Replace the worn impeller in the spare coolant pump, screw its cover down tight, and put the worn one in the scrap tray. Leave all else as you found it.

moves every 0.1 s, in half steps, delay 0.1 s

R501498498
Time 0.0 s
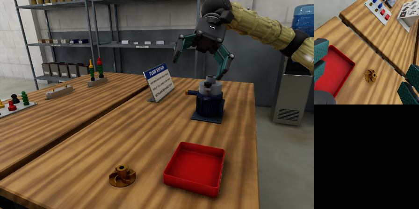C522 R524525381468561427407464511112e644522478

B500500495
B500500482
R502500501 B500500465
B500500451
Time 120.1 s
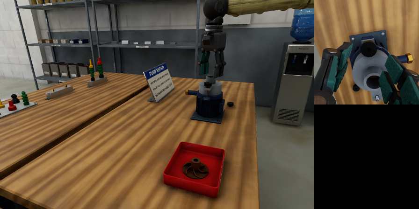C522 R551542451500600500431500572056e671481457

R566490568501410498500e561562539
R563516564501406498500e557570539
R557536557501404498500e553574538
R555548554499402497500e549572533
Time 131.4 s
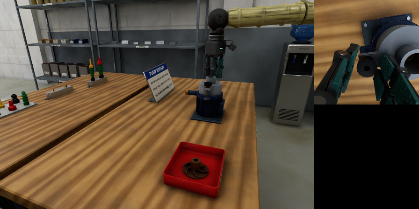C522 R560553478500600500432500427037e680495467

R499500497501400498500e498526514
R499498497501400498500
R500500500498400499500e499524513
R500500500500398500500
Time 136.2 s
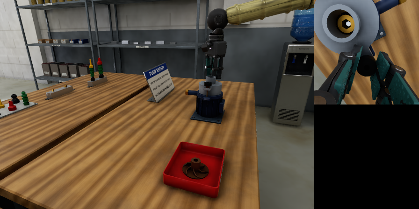C522 R560554478500600500461500592026e676476454

R501498498500500500500
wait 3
R501498498500500500500
hold
hold
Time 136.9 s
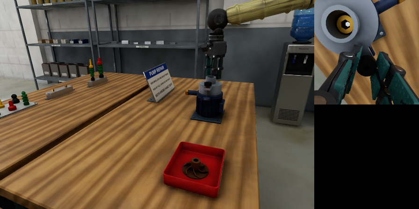C522 R560554478500600500462500593026e676476453

hold
R503498499500472500510
R503498499500444500500e511524520
R503500499501420498500
R500502500501402498500e510540531
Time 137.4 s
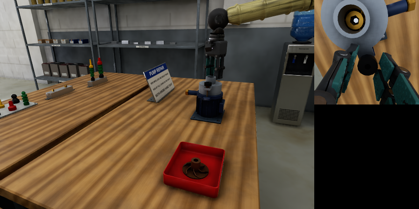C522 R560553478500600500438500579036e677478455

R498500499500396500500
R500500500500394500500e509544528
R499498497500394500500
R499500497499394497500e503536523
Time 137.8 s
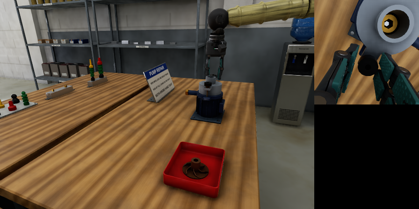C522 R560553478500600500401500511036e680486461

R499498497501394498500
R498500499500394500500e502534521
R499498497500394500500
R500500500501396498500e499530517
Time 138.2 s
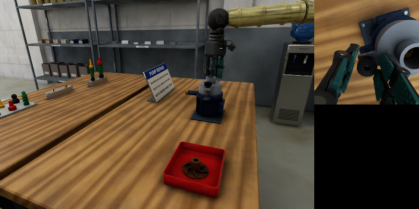C522 R560553478500600500424500435036e680494466

R499500497501398498500
R499502497499398497500e498526514
R501498498499398497500
R500500500500398500500
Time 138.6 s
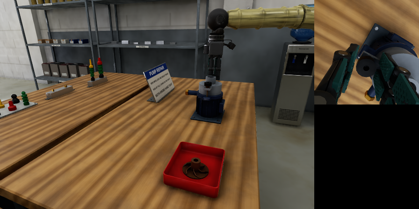C522 R560553478500600500492500400036e680500469

R498498499500398500500e501524512
R499500497501398498500
R499500497501400498500
R499498497500398500500e500520509
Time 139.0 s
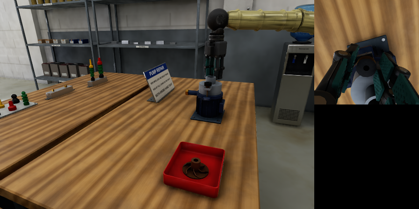C522 R560554478500600500564500423036e680504472

R501498498498398499500
R500500500499398497500e498520508
R498500499500398500500
R499498497500398500500
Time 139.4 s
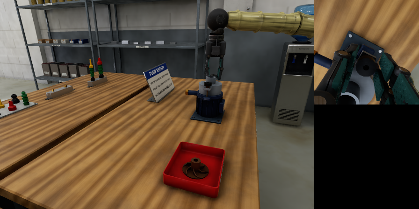C522 R560554478500600500600500490036e680508473

R501498498501398498500e498516508
R500500500501398498500
R498502499500402500500
R499498497500420500500e500514504
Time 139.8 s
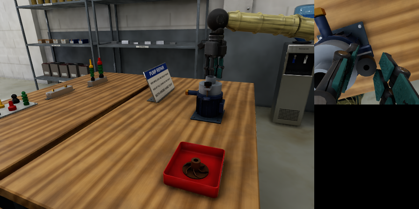C522 R560554478500600500578500563036e679512475

R501498498500446500485
R501500498500496500500
R501500498500544500500
R501498498500576500500
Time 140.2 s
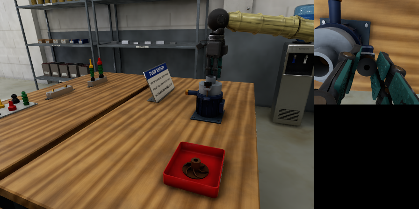C522 R560553478500600500562500578027e680513475

R501498498500594500500e500490496
R501498498500602500493
R501498498500602500500
R501498498499602502500e502486495
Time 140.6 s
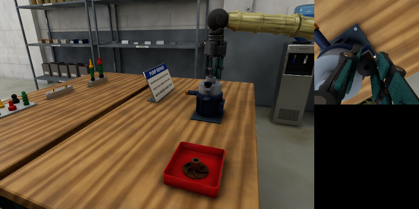C522 R560554478500600500598500519027e680511474

R501498498501604503500
R501498498501604503500e502486495
R501498498501602503500
R501498498501602503500
